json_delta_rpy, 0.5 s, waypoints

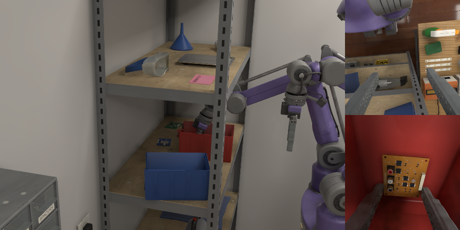R 560 -175 27, 36 3 -93, -10 100 0, 63. L 151 199 259, 0 0 -100, 0 100 0, 80. Camera 205 1534 796, 24 -91 -33, -96 -26 2

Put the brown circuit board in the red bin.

{"right": {"position": {"x": 0.4, "y": -0.2, "z": -7.6}, "rotation": {"roll": -0.2, "pitch": 0.1, "yaw": 0.0}, "grip": 0.92}, "left": {"position": {"x": 0.0, "y": -0.4, "z": 0.0}}}
